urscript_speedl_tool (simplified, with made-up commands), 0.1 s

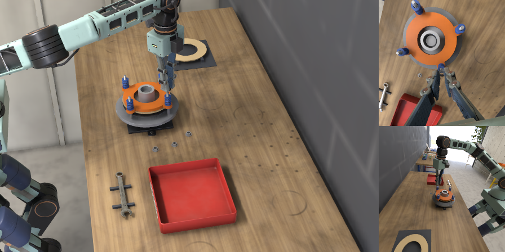R -72 1068 1522, 0 100 0, 63 0 78, 12. Base. Camera 1231, 0 63 78, 100 1 0

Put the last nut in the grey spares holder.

speedl(in_tool([0.006, -0.095, -0.030, 0.03, 0.04, 1.23]), a=5)
rq_move(250)
set_base([0.000, 0.000, 0.00])
